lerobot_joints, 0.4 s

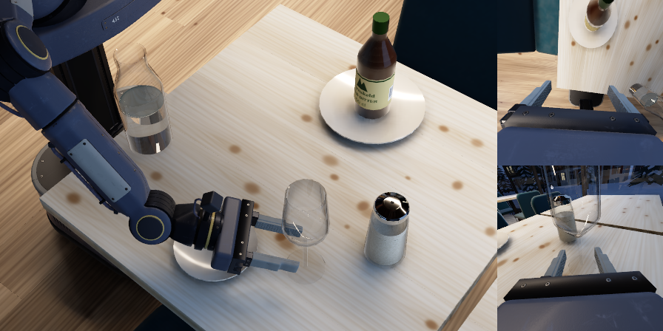R joints 34 76 14 60 88 38 30, 738 -277 804, 83 49 -26, 50 -86 0, 55. L joints -18 30 -2 85 -19 72 24, 497 132 1047, 0 0 -100, 0 -100 0, 110. Torso joints 524. Camera 1107 -783 1783, -42 47 -78, 79 61 -6
{"right_j1.pos": 33.5, "right_j2.pos": 76.2, "right_j3.pos": 14.3, "right_j4.pos": 59.6, "right_j5.pos": 88.2, "right_j6.pos": 38.0, "right_j7.pos": 30.1, "right_grip.pos": 50, "left_j1.pos": -18.2, "left_j2.pos": 30.3, "left_j3.pos": -1.9, "left_j4.pos": 84.6, "left_j5.pos": -19.3, "left_j6.pos": 72.0, "left_j7.pos": 23.6, "left_grip.pos": 100, "t1.pos": 524.1}

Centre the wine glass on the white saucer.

{"right_j1.pos": 30.2, "right_j2.pos": 79.3, "right_j3.pos": 14.2, "right_j4.pos": 53.5, "right_j5.pos": 87.6, "right_j6.pos": 36.1, "right_j7.pos": 33.1, "right_grip.pos": 50, "left_j1.pos": -18.2, "left_j2.pos": 30.2, "left_j3.pos": -1.9, "left_j4.pos": 84.6, "left_j5.pos": -19.3, "left_j6.pos": 72.0, "left_j7.pos": 23.6, "left_grip.pos": 100, "t1.pos": 524.1}
